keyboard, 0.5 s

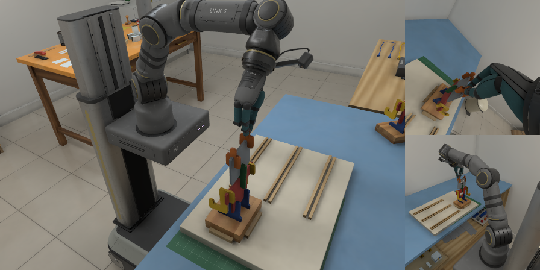R 73 321 483, -2 100 -2, -60 -3 -80, 0, tips 13 34 105, 14 46 106, 6 38 54. Base. Camera 586, -3 56 83, 100 5 0

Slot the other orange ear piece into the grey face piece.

> d1 f8 w1
